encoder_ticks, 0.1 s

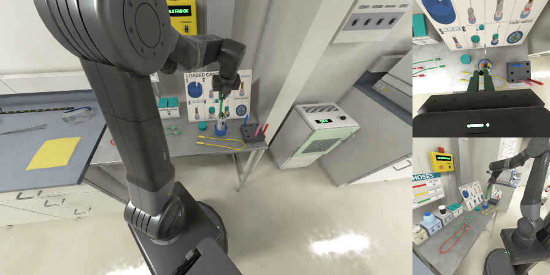R joints 66 23 79 11 60 -34, 248 -496 272, 28 -20 -94, -60 -80 0, 10. Torso joints 478. Base. Camera -114 -54 664, 46 -43 -78, -68 -73 0
2802,2314,2951,2177,2733,1663,10,478,0,0,2048

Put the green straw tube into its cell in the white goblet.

2802,2318,2956,2177,2724,1662,0,478,0,0,2048
